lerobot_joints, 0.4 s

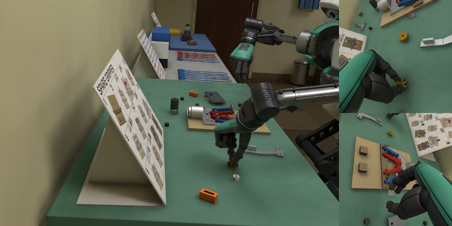R joints 103 52 -78 121 92 -65 9, 451 -50 131, 0 -1 -100, 49 87 -1, 22, tips 15 29 124, 24 65 125, 6 65 125, -10 41 66, -22 39 60. L joints 115 67 -114 65 136 -71 -78, 557 428 31, -1 0 -100, -42 91 0, 0, tips 15 -37 124, 16 -55 125, 7 -44 64, -10 -42 56, -22 -41 52. Torso joints 181. Base. Camera 746 1239 446, -1 -94 -35, -100 -1 5
{"right_j1.pos": 103.0, "right_j2.pos": 52.4, "right_j3.pos": -77.8, "right_j4.pos": 120.5, "right_j5.pos": 91.5, "right_j6.pos": -65.0, "right_j7.pos": 8.9, "right_grip.pos": 22, "right_thumb_x.pos": 14.6, "right_thumb_y.pos": 28.5, "right_thumb_z.pos": 124.4, "right_index_x.pos": 23.8, "right_index_y.pos": 64.8, "right_index_z.pos": 125.2, "right_middle_x.pos": 6.4, "right_middle_y.pos": 65.5, "right_middle_z.pos": 125.5, "right_ring_x.pos": -10.3, "right_ring_y.pos": 40.5, "right_ring_z.pos": 66.2, "right_little_x.pos": -21.7, "right_little_y.pos": 38.6, "right_little_z.pos": 59.8, "left_j1.pos": 114.6, "left_j2.pos": 67.3, "left_j3.pos": -113.8, "left_j4.pos": 65.3, "left_j5.pos": 136.2, "left_j6.pos": -70.9, "left_j7.pos": -78.0, "left_grip.pos": 0, "left_thumb_x.pos": 15.1, "left_thumb_y.pos": -36.7, "left_thumb_z.pos": 123.8, "left_index_x.pos": 16.1, "left_index_y.pos": -55.1, "left_index_z.pos": 125.3, "left_middle_x.pos": 6.5, "left_middle_y.pos": -43.7, "left_middle_z.pos": 63.7, "left_ring_x.pos": -9.8, "left_ring_y.pos": -42.0, "left_ring_z.pos": 56.5, "left_little_x.pos": -21.8, "left_little_y.pos": -41.3, "left_little_z.pos": 51.6, "t1.pos": 180.5, "forward.pos": 0.0, "left.pos": 0.0, "turn_left.pos": 0.0}

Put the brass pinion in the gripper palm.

{"right_j1.pos": 103.0, "right_j2.pos": 52.4, "right_j3.pos": -77.8, "right_j4.pos": 120.5, "right_j5.pos": 91.6, "right_j6.pos": -65.0, "right_j7.pos": 8.9, "right_grip.pos": 23, "right_thumb_x.pos": 14.5, "right_thumb_y.pos": 28.2, "right_thumb_z.pos": 124.4, "right_index_x.pos": 23.8, "right_index_y.pos": 64.8, "right_index_z.pos": 125.2, "right_middle_x.pos": 6.4, "right_middle_y.pos": 65.6, "right_middle_z.pos": 125.0, "right_ring_x.pos": -10.4, "right_ring_y.pos": 40.6, "right_ring_z.pos": 66.3, "right_little_x.pos": -21.4, "right_little_y.pos": 38.6, "right_little_z.pos": 59.8, "left_j1.pos": 118.7, "left_j2.pos": 67.2, "left_j3.pos": -115.0, "left_j4.pos": 65.4, "left_j5.pos": 135.8, "left_j6.pos": -73.4, "left_j7.pos": -76.2, "left_grip.pos": 0, "left_thumb_x.pos": 16.0, "left_thumb_y.pos": -49.1, "left_thumb_z.pos": 119.4, "left_index_x.pos": 18.2, "left_index_y.pos": -43.0, "left_index_z.pos": 120.5, "left_middle_x.pos": 6.5, "left_middle_y.pos": -44.7, "left_middle_z.pos": 62.7, "left_ring_x.pos": -9.9, "left_ring_y.pos": -42.2, "left_ring_z.pos": 55.8, "left_little_x.pos": -21.8, "left_little_y.pos": -42.3, "left_little_z.pos": 50.6, "t1.pos": 180.5, "forward.pos": -0.2, "left.pos": -0.1, "turn_left.pos": 0.0}
